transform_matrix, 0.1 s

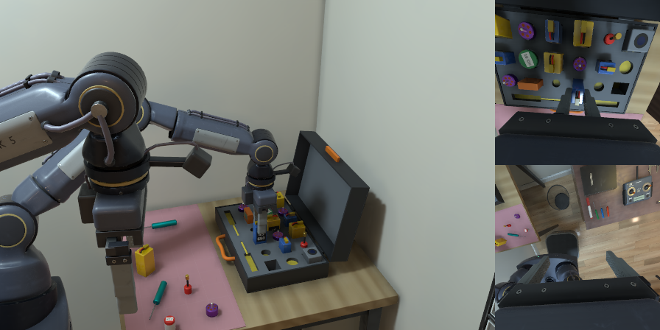R 366 -253 1255, 0 0 -100, 0 -100 0, 110. L 609 335 892, -1 0 -100, 17 -99 0, 22. Base. Camera 444 -771 1669, 10 87 -47, 99 -12 0
right matrix: 1.000 0.000 -0.002 0.366 0.000 -1.000 0.001 -0.253 -0.002 -0.001 -1.000 1.255; gripper: 0.110
left matrix: 0.985 0.171 -0.007 0.609 0.171 -0.985 -0.001 0.335 -0.007 0.000 -1.000 0.892; gripper: 0.022
base: 0.000 0.000 0.000

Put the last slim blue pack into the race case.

right matrix: 1.000 0.000 -0.001 0.366 0.000 -1.000 0.001 -0.253 -0.001 -0.001 -1.000 1.255
left matrix: 0.985 0.172 -0.007 0.609 0.172 -0.985 -0.001 0.334 -0.007 -0.001 -1.000 0.880; gripper: 0.014
